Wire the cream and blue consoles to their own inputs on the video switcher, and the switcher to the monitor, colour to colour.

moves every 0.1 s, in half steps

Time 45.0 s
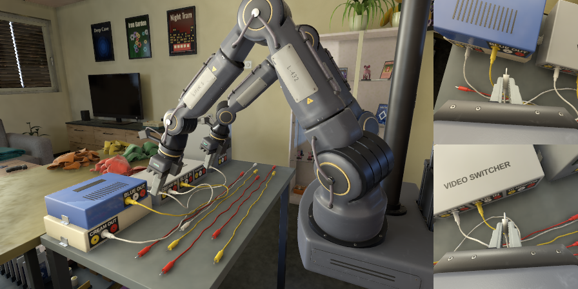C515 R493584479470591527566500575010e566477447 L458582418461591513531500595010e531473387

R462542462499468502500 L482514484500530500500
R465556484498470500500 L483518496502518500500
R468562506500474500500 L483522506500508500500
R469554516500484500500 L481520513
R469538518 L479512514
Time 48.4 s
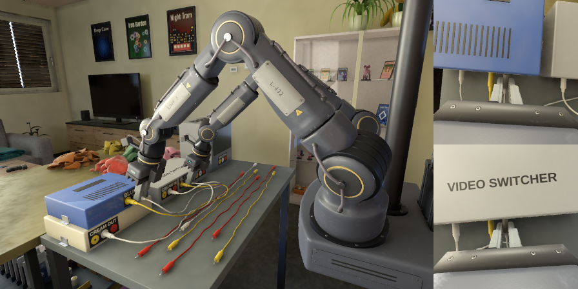C515 R474600481466592518546500589010e550493460 L444588422466593517546500589010e516483384

R482494511 L477494514
R488496509 L488494509
R493496506 L495496505
R499498502 L500496502
R504498501 L506498501
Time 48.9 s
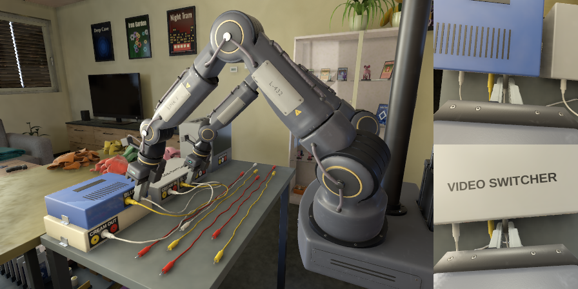C515 R474601481465592518546500589010e550492459 L444588422465592518546500589010e516483384

hold
hold
R502498501500500502510 L504498501500500502510
hold
hold
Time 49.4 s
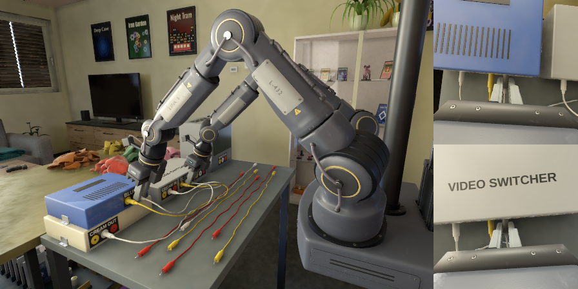C515 R474601481464591518546500589010e551492459 L444588422463591519546500589016e517482384

hold
hold
R502498500500500500500
R504496499 L503496497
R510488498 L509488494
R518478500500504500500 L516480488500496500500
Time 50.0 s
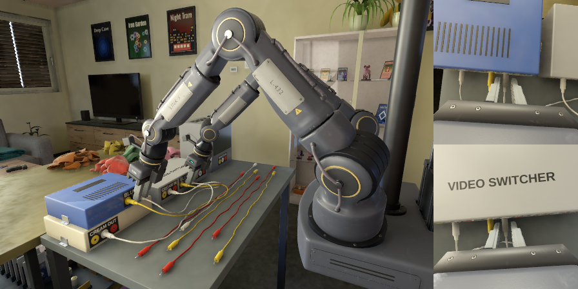C515 R475600481464591518546500589020e551491459 L445588422464591519546500589020e518481384

R533472508500516500500 L522474474500486500500
R544472518500528500500 L527474460500474500500
R549478525500534500500 L527478450500466500500
R548486527500534500500 L525486451500466500500
R547492532500536500500 L523492451500464500500
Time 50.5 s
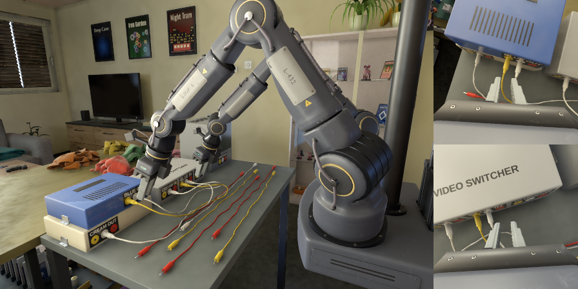C515 R486594485469591526565500576020e557485452 L451582411460591510525500597020e527475384

R545496532500536500500 L520496454500464500500
R546498534500536500500 L513498470500464500500
R546498534500536500500 L507498486500464500500
R544498535500536500500 L501498498498464500500
R546500536502538500500 L502498500498464500500
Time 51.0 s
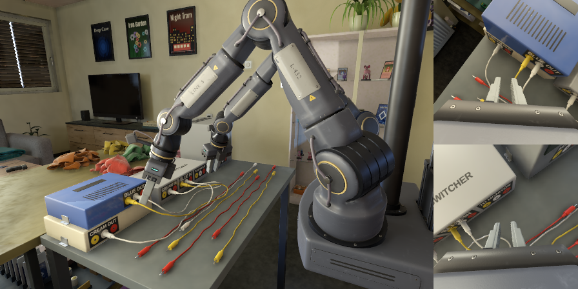C515 R497593494479591535586501550020e558484447 L453582404459591497491500600020e533474394

R546500536502536500500 L502498501500464500500
R546498534500536500500 L502498500500464500500
R546498534500536500500 L502498500500464500500
R546500534500536500500 L502500500500464500500e510524549
R546500534500536500500 L504500493500466500500
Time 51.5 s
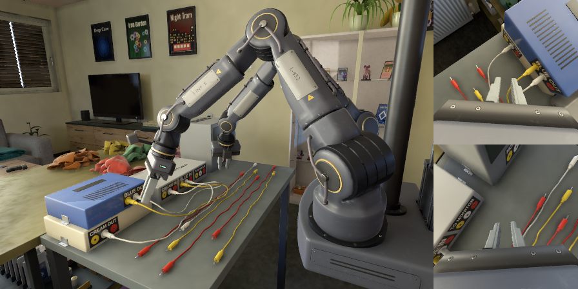C515 R509593504492591540598501519020e557485444 L453582404463591484459500591020e536479406

R546498534500536500500 L508500482500466500500
R546498534500536500500 L514502466500464500500
R545500532500536500500 L518506456500464500500
R546502534500538498500 L521514452500464500500
R541500531500536498500 L520520454500464500500
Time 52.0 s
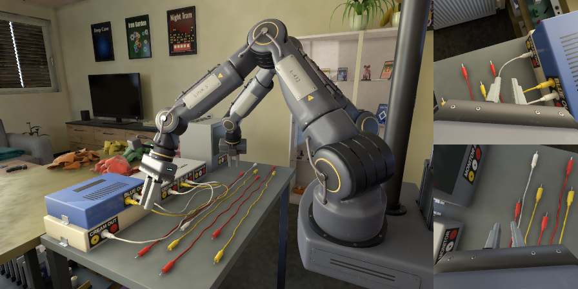C515 R519594512504591540599501489020e555487446 L456583397469591474434499575020e537483412

R535502526500536500500 L517530459498464500500
R528502520502534500500 L513538468498466500500
R517502512502530500500 L507538480500470500500
R510502506500524500500 L504534491500476500500
R504502501500516500500 L503522497500484500500
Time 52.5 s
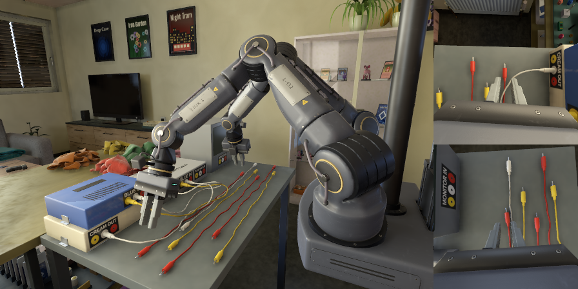C515 R526595517517591537590500457020e552491447 L459593389479591465414500550020e533491418

R502500501500508500500 L504512499500492500500
R502498500500504500500
hold
hold
R502510501500496500500 L501508496
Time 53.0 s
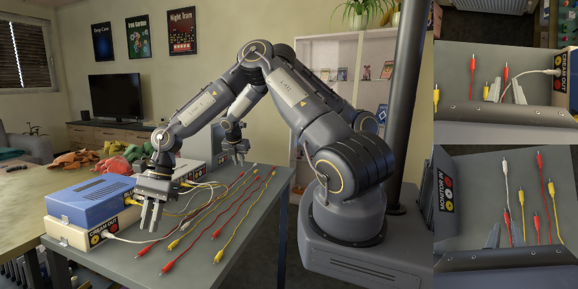C515 R526595518519591536588500453020e551492447 L459595389481591464412500547020e532493419

R503520503500492500500 L500520492500498500500
R506532507500488500500 L497534486
R507540511500486502500 L496540484
R507542513500490502500 L496540483
R507536513 L497534486
